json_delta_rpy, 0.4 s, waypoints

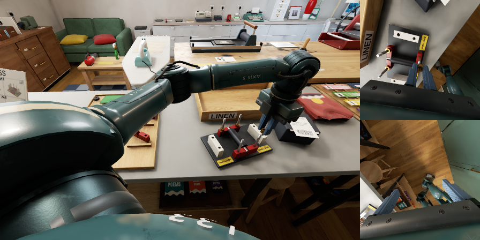R 319 -362 1094, -1 0 -100, -85 -53 2, 110. L 537 76 975, -1 0 -100, -50 -87 0, 15. Base. Head 41 42. Camera 92 55 1329, 56 49 -67, 66 -75 0

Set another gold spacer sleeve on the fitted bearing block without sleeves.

{"right": {"position": {"x": -0.1, "y": 0.2, "z": -0.2}}, "left": {"position": {"x": 0.4, "y": 2.6, "z": -23.2}, "rotation": {"roll": 0.3, "pitch": -0.3, "yaw": 0.0}, "grip": 0.08}, "base": {"forward": 0.0, "left": -0.2, "turn_left": 0.0}}
